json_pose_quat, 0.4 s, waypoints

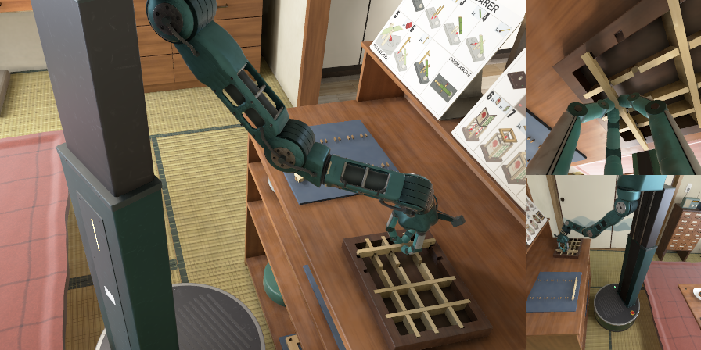R 396 -410 813, 6 11 -99, -100 -4 -6, 3, tips 0 -6 151, 14 8 152, -6 3 151. Base. Camera -449 -806 1724, 53 56 -64, 75 -66 4
{"arm": {"position": [0.396, -0.410, 0.813], "rotation": [0.059, -0.719, 0.692, 0.017], "gripper": 0.003, "thumb": [0.000, -0.006, 0.151], "index": [0.014, 0.008, 0.152], "middle": [-0.006, 0.003, 0.151]}, "base": [0.000, 0.000, 0.000]}

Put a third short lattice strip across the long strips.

{"arm": {"position": [0.396, -0.411, 0.805], "rotation": [0.058, -0.719, 0.692, 0.025], "gripper": 0.020, "thumb": [0.000, 0.015, 0.136], "index": [-0.015, -0.009, 0.131], "middle": [0.021, -0.013, 0.128]}}
